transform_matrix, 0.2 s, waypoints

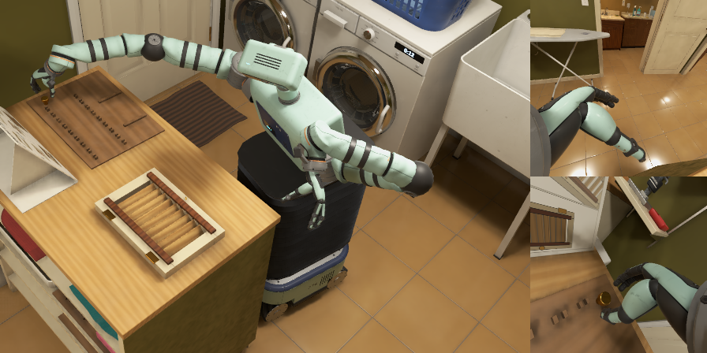R 712 -566 60, -1 1 -100, 55 -84 -1, 43, tips 13 11 104, 20 68 105, 5 67 105. L 371 397 255, 72 2 -69, 26 -93 25, 81, tips 13 10 103, 18 -89 104, 3 -89 105. Base. Camera 1101 1128 1505, -43 -52 -74, -83 55 10
right matrix: 0.838 0.545 -0.009 0.712 0.546 -0.838 0.011 -0.566 -0.001 -0.014 -1.000 0.060; gripper: 0.043; thumb: 0.013 0.011 0.104; index: 0.020 0.068 0.105; middle: 0.005 0.067 0.105
left matrix: 0.640 0.262 0.723 0.371 0.361 -0.933 0.018 0.397 0.679 0.249 -0.691 0.255; gripper: 0.081; thumb: 0.013 0.010 0.103; index: 0.018 -0.089 0.104; middle: 0.003 -0.089 0.105
base: 0.000 0.000 0.000

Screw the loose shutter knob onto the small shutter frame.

right matrix: 0.839 0.544 -0.002 0.715 0.544 -0.839 0.003 -0.570 0.000 -0.004 -1.000 0.051; index: 0.020 0.067 0.105
left matrix: 0.639 0.262 0.723 0.370 0.362 -0.932 0.017 0.397 0.679 0.251 -0.691 0.255
